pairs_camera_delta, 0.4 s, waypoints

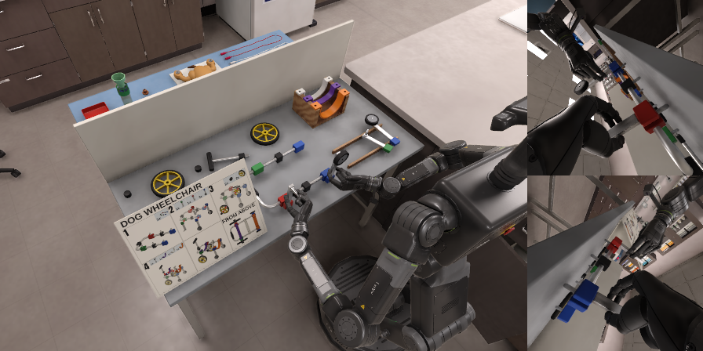R 284 -18 1359, -59 -64 49, -80 45 -39, 19, tips 16 29 124, 26 62 126, 7 63 125, -10 43 56, -22 42 51. L 102 78 1273, -55 -68 49, -83 43 -35, 19, tips 14 -30 124, 24 -64 125, 6 -64 125, -10 -43 56, -22 -42 51. Base. Camera 1179, 3 -59 -81

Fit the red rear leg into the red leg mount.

R: position x=+0 y=+0 z=+0 grip=+29 thumb thumb_x=+0 thumb_y=-16 thumb_z=+0 index index_x=-2 index_y=+18 index_z=-1 middle middle_x=-1 middle_y=+17 middle_z=+0 ring ring_x=+0 ring_y=-2 ring_z=+6 little little_x=+0 little_y=-2 little_z=+4 | L: position x=+0 y=+0 z=+0 grip=+31 thumb thumb_x=+0 thumb_y=+18 thumb_z=+0 index index_x=+0 index_y=-18 index_z=+0 middle middle_x=+0 middle_y=-18 middle_z=+0 ring ring_x=+0 ring_y=+2 ring_z=+6 little little_x=+0 little_y=+1 little_z=+2
